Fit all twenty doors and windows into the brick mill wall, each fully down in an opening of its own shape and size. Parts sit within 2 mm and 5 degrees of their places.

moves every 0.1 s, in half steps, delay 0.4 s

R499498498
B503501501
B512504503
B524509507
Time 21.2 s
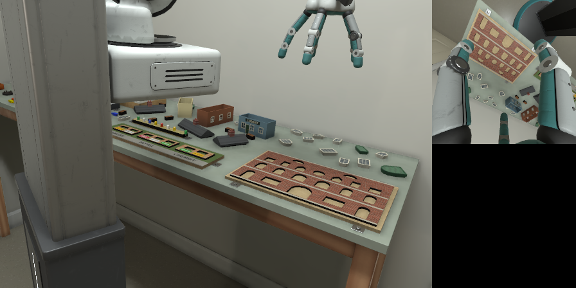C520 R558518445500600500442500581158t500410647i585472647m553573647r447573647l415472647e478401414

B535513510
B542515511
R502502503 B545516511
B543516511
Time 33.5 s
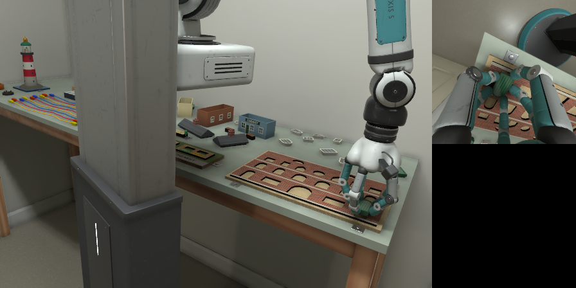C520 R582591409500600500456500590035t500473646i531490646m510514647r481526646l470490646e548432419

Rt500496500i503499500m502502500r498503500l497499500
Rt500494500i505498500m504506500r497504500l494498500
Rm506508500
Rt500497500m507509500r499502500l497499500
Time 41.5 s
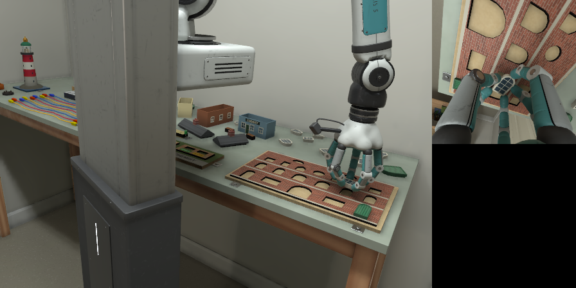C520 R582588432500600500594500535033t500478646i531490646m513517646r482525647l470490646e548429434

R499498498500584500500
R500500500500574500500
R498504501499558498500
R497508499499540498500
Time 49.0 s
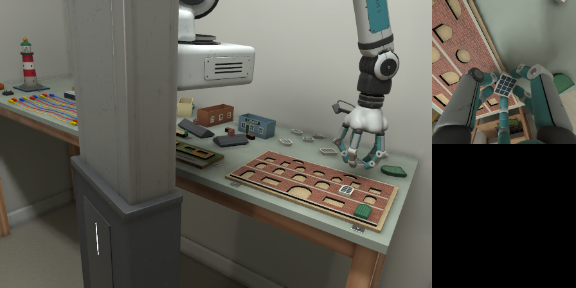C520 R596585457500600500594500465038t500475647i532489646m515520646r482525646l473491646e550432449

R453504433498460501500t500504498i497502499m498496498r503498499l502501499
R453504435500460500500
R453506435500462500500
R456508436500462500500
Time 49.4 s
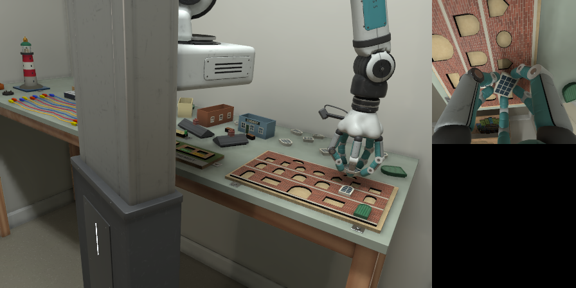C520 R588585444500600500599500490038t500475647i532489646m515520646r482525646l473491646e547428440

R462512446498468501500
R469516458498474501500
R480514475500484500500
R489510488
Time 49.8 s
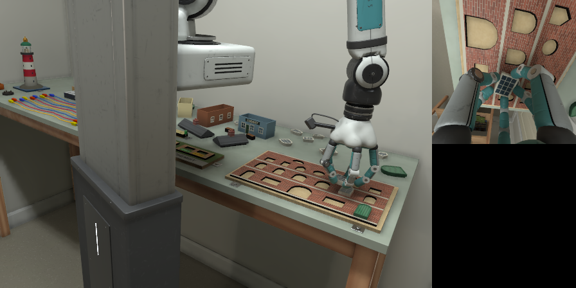C520 R577586428500600501598500522038t500475646i532490646m516521647r482526647l473491646e545427431

hold
R500500500497500499500
R500498500
hold
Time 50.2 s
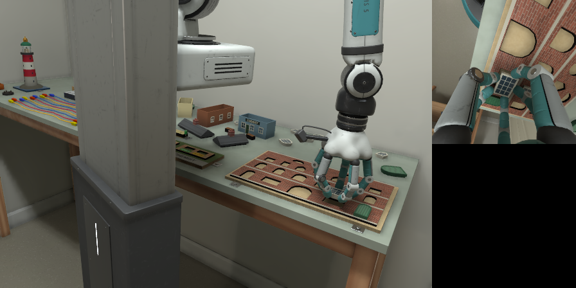C520 R571589419500600501592500540038t500475646i532490646m516521647r482526647l473491646e546428424

hold
Ri496502499r502496499l501502500
hold
R498498501
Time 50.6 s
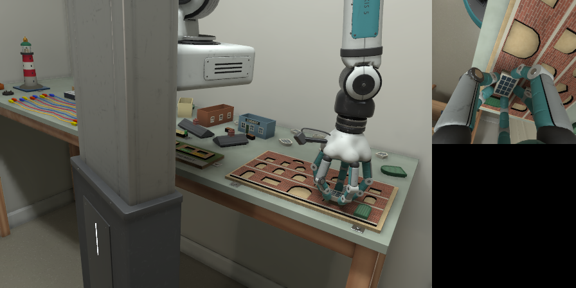C520 R570590419500600499591500541038t500475646i532490646m516521647r482526647l473491646e546429424

hold
hold
R497504499
R497510499t500502499i497501499m498496499r502497499l501501499
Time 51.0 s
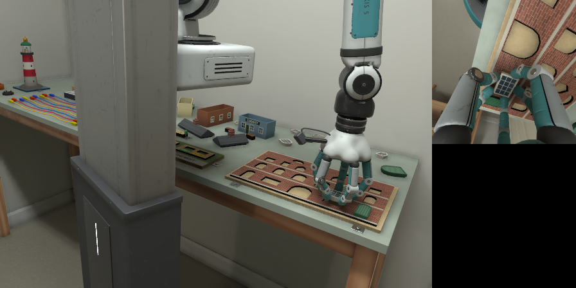C520 R570590419500600499591500541039t500475646i532490646m516521647r482526647l473491646e546429424

R497510499t500501500i499500500m499499500r501499500l501500500
R498508501502502499500t500499500i501500500m500501500r500501500l499500500
R498506501
R499504498500500500500t500499500i501500500m501501500r499501500l499500500
Rt500499500i501500500m501501500l498500500
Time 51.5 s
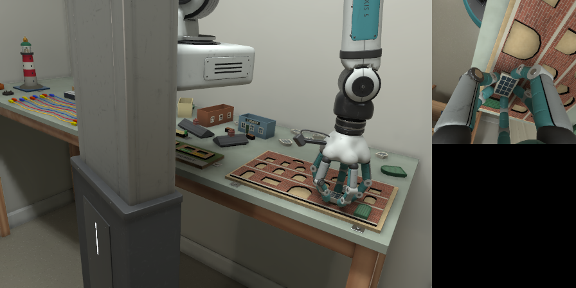C520 R570591419500600499591500541039t500475646i532490646m516521647r482526647l473491646e547429424

Rt500497500i503499500m502502500r498503500l497499500
Rt500491500i506498500m505507500r495506500l493498500
Rt500491500i507498500m505507500r494507500
Ri504498500r494506499
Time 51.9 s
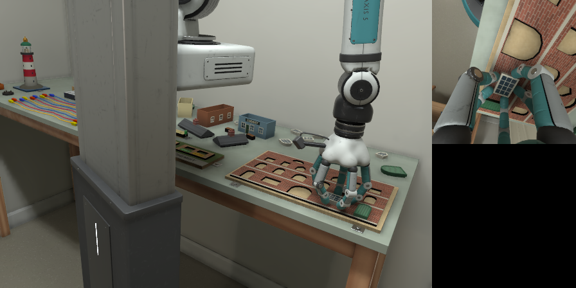C520 R570593419500600500592500540042t500474647i533490646m516522647r482527647l472491646e548431424

Rt500497500i501499500m502504500r496505499
R498498501i499500500m502503500r499501500
R497494502i498501500r502497500
R495486506t500502500i499500500m499499500r500500501l502500500
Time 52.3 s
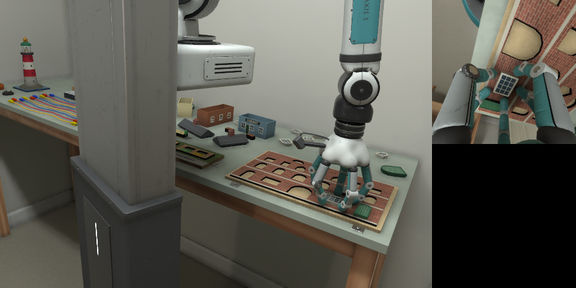C520 R570593419500600500592500540054t500466647i538488646m520527647r478531647l466489646e548431424

R487478524500502500500t500505500i496501500m497496500r502498500l505501500
R476474543t500505500i493502500r503496500
R465478568500504500500t500505500i491503500m497496500r506492500l505502500
R455486587500504500500t500505500i494502500m497495500r507491500l505502500
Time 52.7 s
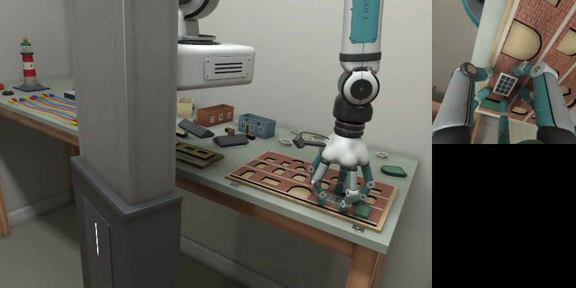C520 R570592419500600500592500540061t500463647i538488646m522531647r476533646l465489647e548430424

R451490595500504500500i496502500m497496500r503496500
R449492596500506500500i496501500r503496500
R449492599502506499500t500503499i496501499m498497499r502497499l504501499
R449492599500506500500t500499500i498501500m500499500r501498500l501500500
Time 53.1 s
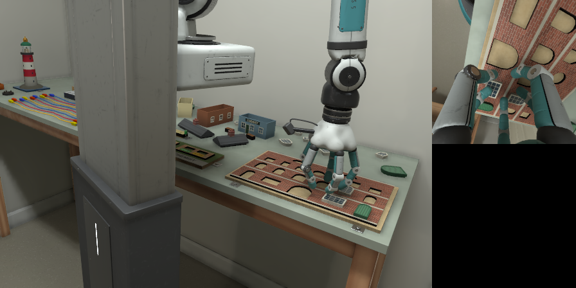C520 R566588428500600500592500538051t500469647i533489646m519527647r478530647l469490647e544426430

R449492596500506500500t500499500
R449492596500506500500
R451492597500506500500l499500500
R451490597500506500500
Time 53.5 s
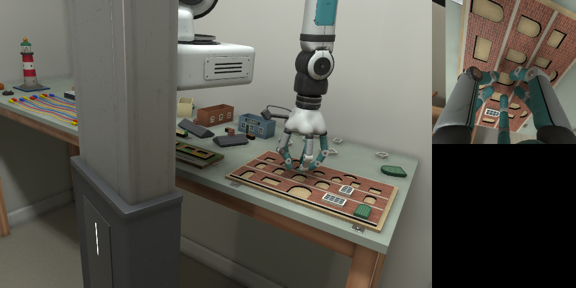C520 R554586451500600500594500534039t500473646i527491646m516522646r483523646l474491646e541423447

R447490595500506500500
R443490593500506500500
R435488586500506500500
R428488579500506500500
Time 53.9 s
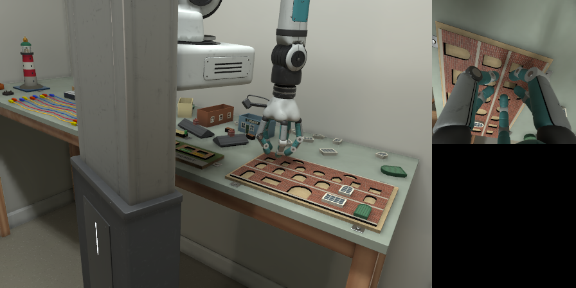C520 R543585472500600500595500530040t500472646i527492646m517522647r483523647l474491646e534421464

R420488570500506500500
R413490565500506500500
R410492563501506502500
R408494561503506501500
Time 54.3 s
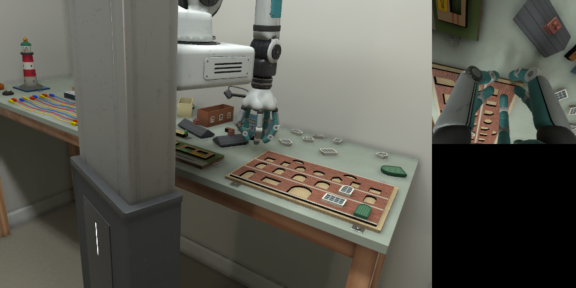C520 R530583491500600500597500526040t500472646i527492646m517522647r483523647l473491646e522420478

R407496559503506501500
R409498555501506502500
R427500546
R448502534501504502500
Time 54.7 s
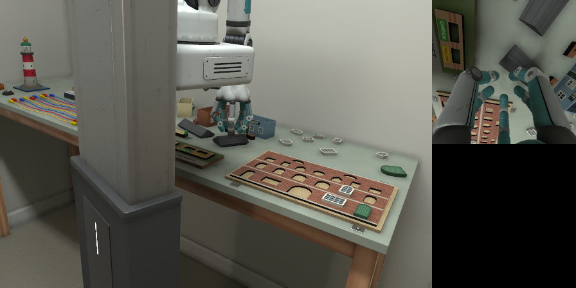C520 R511581505500600499598500522040t500472646i527492646m517522647r483523647l473491646e506419487

R473500517
hold
hold
R502500499500500500500
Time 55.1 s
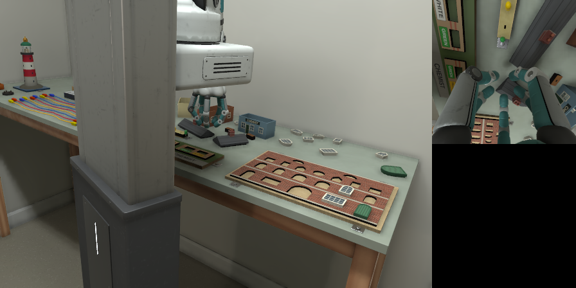C520 R495581515500600500598500519040t500472646i527492646m517522647r483523647l473491646e492419493

hold
R499498498
hold
hold
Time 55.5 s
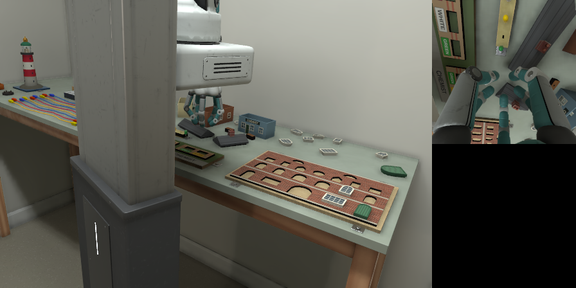C520 R492582518500600500598500517040t500472646i527492646m517522647r483523647l473491646e489420494

hold
R502500496
hold
R502498496
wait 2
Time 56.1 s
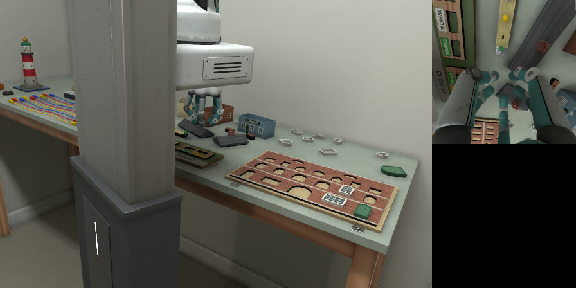C520 R492582518500600500598500518040t500472646i527492646m517522647r483523647l473491646e489420494

hold
R480500509
R458500524500502500500
R434500541500504500500
R417502552500506500500
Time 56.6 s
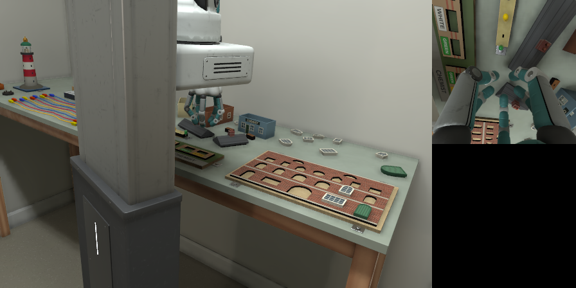C520 R492582518500600500598500517040t500472646i527492646m517522647r483523647l473491646e489420494

R408502556501506502500
R408502556501506502500
R409502555501506502500
R409502555500506500500
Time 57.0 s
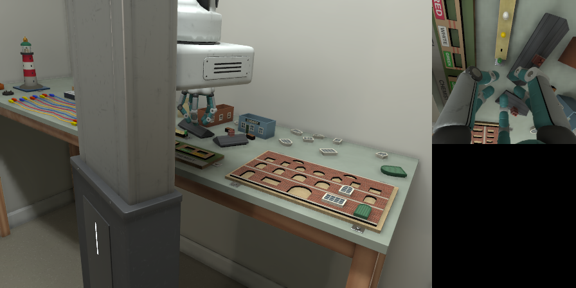C520 R484582523500600500599500516040t500472646i527492646m517522647r483523647l473491646e483421496

R409502558500506500500
R409502558501506502500
R409502555501506502500
R409500555501506502500
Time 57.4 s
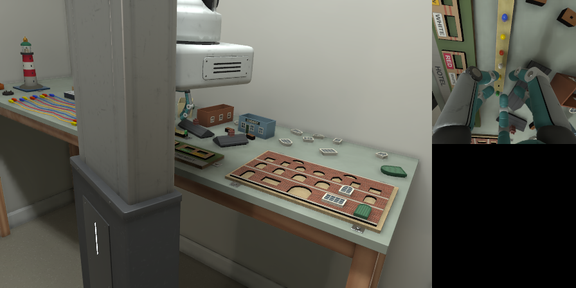C520 R464583536500600500599500511040t500472646i527492646m517522647r483523647l473491646e471425499

R409500558501506502500
R409502558501506502500
R409502558501506502500
R409502555501506502500
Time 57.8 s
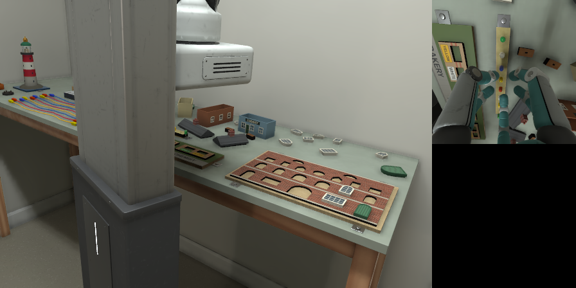C520 R444584548501600499600499507040t500472646i527492646m517522647r483523647l473491646e460431502

R409502555501506502500
R411502557500506500500
R409502558500506500500
R411504557501506502500
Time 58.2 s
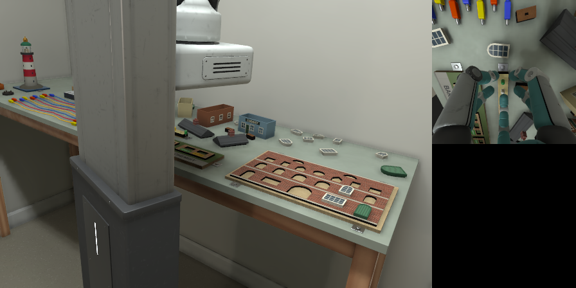C520 R424584561500600500600500502040t500472646i527492646m517522647r483523647l473491646e450440505

R415506554
R424508548503504501500
R443516537503504501500
R464522522
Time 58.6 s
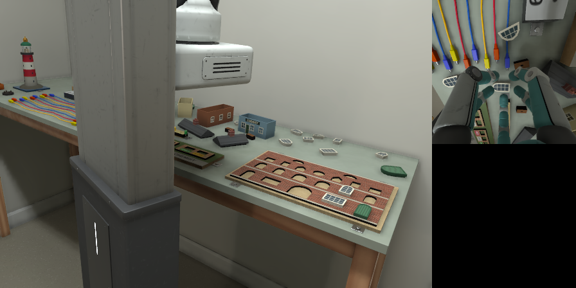C520 R405585574501600499600499498040t500472646i527492646m517522647r483523647l473491646e442453509

R485518510501502502500
R497510502
R502504499
hold
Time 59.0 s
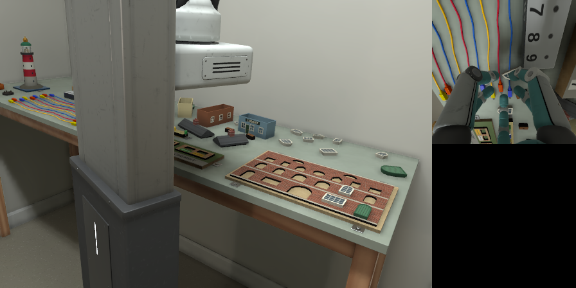C520 R388588584501600500600499495040t500472646i527492646m517522647r483523647l473491646e435471511

hold
R503504498
R503510498
R503510498
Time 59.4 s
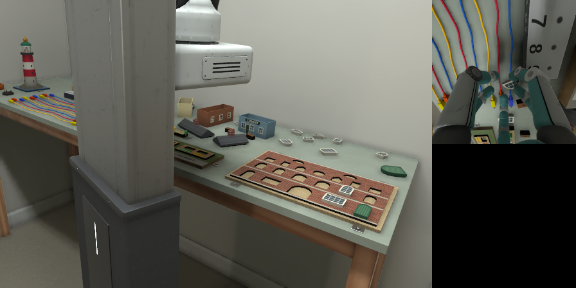C520 R386591586500600500600500494040t500472646i527492646m517522647r483523647l473491646e434476512

R503506498
R499502496
R495502493
R490502490m500501500
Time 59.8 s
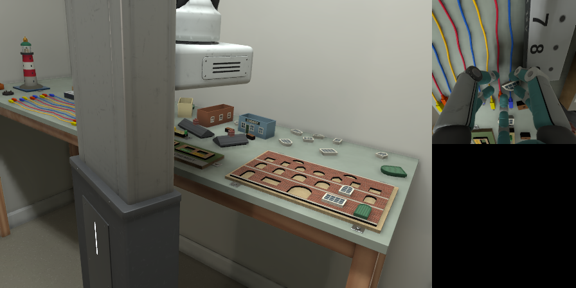C520 R386593586500600500600500494040t500472646i527492646m517522647r483523647l473491646e434477512

R486502487
R486502487
R489500488m501502501
R497496492500498500500
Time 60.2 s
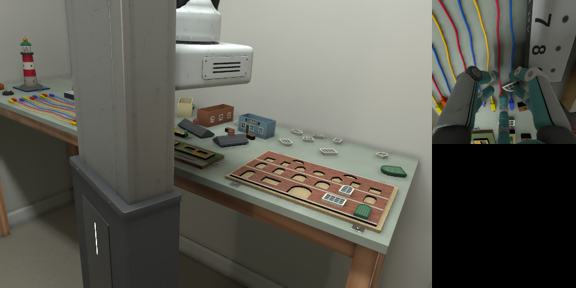C520 R386593585500600500600500494040t500472646i527492646m516522646r483523647l473491646e434478512

R502490496500496500500m501502502
R508484502498490501500m501502502
R513478505498482501500m501500500
R518480509500476500500m500499499
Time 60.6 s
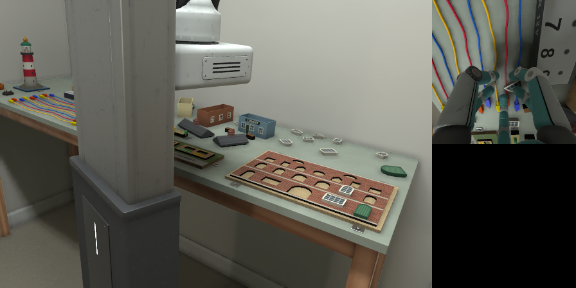C520 R383593583500600500600500494040t500472646i527492646m516522646r483523647l473491646e432478511

R518484509501472502500
R517496507500476500500
R513506505500482500500
R508510502
